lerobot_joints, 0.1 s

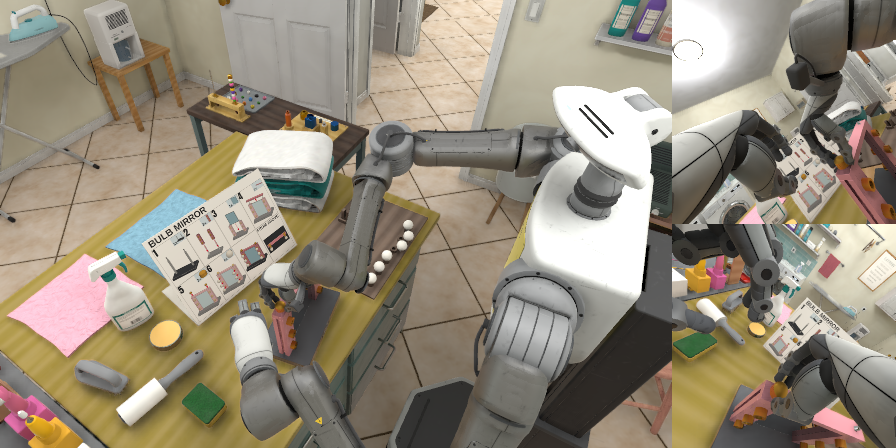R joints 89 4 -89 92 48 -86 111, 566 235 237, 0 0 -100, 100 1 0, 21, tips 15 31 134, 26 68 136, 7 68 135, -11 47 60. L joints -2 42 16 131 78 -53 -20, 549 342 313, 50 -40 -77, -60 48 -64, 30, tips 15 -28 134, 26 -74 135, 7 -74 135, -11 -43 71. Torso joints 893. Base. Camera 157 669 1120, 35 -60 -72, -87 -50 -1
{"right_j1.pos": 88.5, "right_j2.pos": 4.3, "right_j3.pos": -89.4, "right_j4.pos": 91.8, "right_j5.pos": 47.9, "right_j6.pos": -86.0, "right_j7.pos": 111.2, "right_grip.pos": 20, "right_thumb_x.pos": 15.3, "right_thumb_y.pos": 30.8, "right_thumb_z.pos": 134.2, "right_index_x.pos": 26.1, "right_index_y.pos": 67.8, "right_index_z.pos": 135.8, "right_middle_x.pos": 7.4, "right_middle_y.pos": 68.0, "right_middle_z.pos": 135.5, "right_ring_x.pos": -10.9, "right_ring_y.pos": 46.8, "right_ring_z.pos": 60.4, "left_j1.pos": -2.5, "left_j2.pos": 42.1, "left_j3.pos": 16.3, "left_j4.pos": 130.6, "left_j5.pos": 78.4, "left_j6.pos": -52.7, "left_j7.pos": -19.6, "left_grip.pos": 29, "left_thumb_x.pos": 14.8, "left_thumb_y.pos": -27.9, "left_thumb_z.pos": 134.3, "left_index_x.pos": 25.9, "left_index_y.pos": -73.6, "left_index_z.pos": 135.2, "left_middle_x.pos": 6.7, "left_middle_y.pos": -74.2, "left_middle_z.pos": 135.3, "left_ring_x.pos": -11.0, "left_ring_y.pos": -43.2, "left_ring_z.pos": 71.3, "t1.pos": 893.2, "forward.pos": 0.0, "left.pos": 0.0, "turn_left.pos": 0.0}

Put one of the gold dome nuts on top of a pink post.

{"right_j1.pos": 88.6, "right_j2.pos": 4.3, "right_j3.pos": -89.2, "right_j4.pos": 91.9, "right_j5.pos": 48.1, "right_j6.pos": -86.2, "right_j7.pos": 111.1, "right_grip.pos": 23, "right_thumb_x.pos": 15.3, "right_thumb_y.pos": 28.8, "right_thumb_z.pos": 134.2, "right_index_x.pos": 25.1, "right_index_y.pos": 68.2, "right_index_z.pos": 135.3, "right_middle_x.pos": 7.4, "right_middle_y.pos": 70.0, "right_middle_z.pos": 135.5, "right_ring_x.pos": -10.8, "right_ring_y.pos": 46.1, "right_ring_z.pos": 60.7, "left_j1.pos": -2.5, "left_j2.pos": 42.1, "left_j3.pos": 16.3, "left_j4.pos": 130.6, "left_j5.pos": 78.4, "left_j6.pos": -52.7, "left_j7.pos": -19.6, "left_grip.pos": 23, "left_thumb_x.pos": 14.8, "left_thumb_y.pos": -29.0, "left_thumb_z.pos": 134.3, "left_index_x.pos": 25.9, "left_index_y.pos": -72.6, "left_index_z.pos": 135.3, "left_middle_x.pos": 6.6, "left_middle_y.pos": -73.2, "left_middle_z.pos": 135.3, "left_ring_x.pos": -11.0, "left_ring_y.pos": -43.2, "left_ring_z.pos": 71.4, "t1.pos": 893.2, "forward.pos": 0.0, "left.pos": -0.1, "turn_left.pos": 0.0}
